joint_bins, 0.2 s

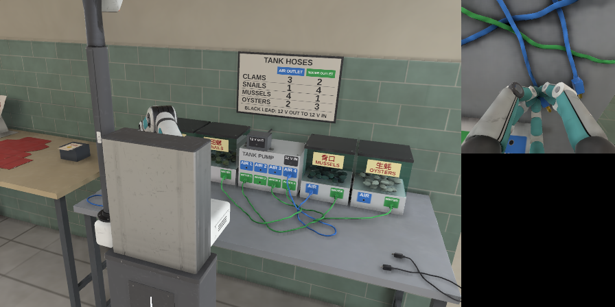R joints -42 67 48 0 65 -2, 600 486 19, 0 -1 -100, 72 70 0, 11, tips 0 -9 144, 9 -3 144, 14 10 146, -11 9 146, -9 -2 144. Torso joints 619. Base. Camera -838 -469 751, 88 32 -34, 35 -94 2

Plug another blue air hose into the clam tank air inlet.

128 127 129 128 128 128 0 128 129 127 127 128 127 128 128 127 128 127 127 129 129 128 128 128 128 128
